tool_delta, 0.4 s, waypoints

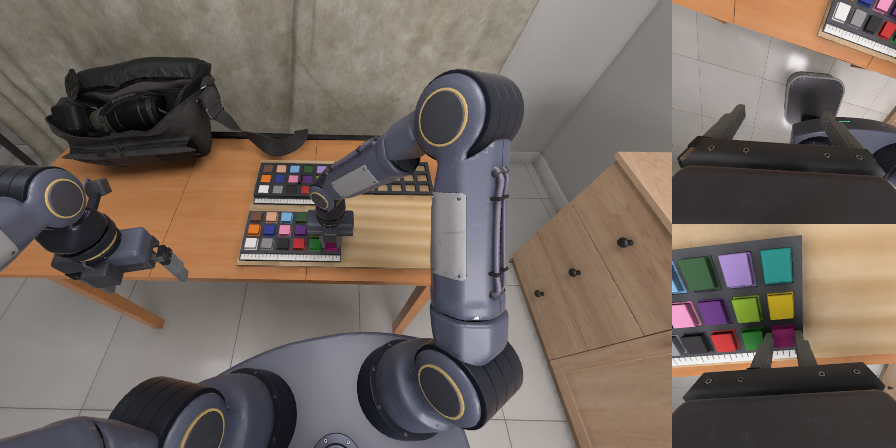R -13 676 388, 0 100 0, 100 0 -2, 29. L -327 464 193, 0 100 0, 99 0 17, 110. Base. Camera 716, 0 83 55, 100 0 0

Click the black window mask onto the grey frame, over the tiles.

R502501491500500500515 L500500500 B500500500
